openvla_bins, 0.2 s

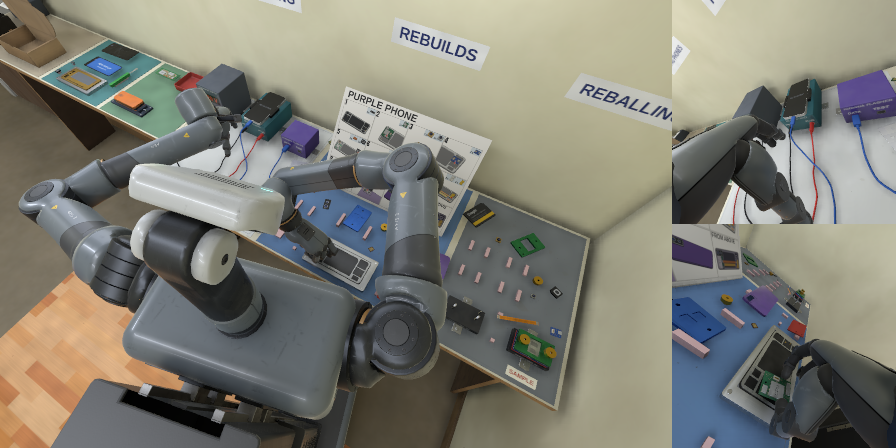R -51 80 903, 2 56 83, 84 44 -31, 16, tips 17 24 108, 26 68 109, 6 44 66, -13 42 58. L -323 -259 979, -1 53 85, 9 84 -53, 96, tips 17 13 122, 29 -106 123, 6 -107 125, -18 -107 121. Base. Camera 843, 1 -52 -85

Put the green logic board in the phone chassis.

128 133 129 130 136 148 3 128 128 128 128 128 128 128 128 128 128 128 128 128 128 128 128 128 128 255 128 128 128 128 128 128 128 128 128 128 128 128 128 128 128
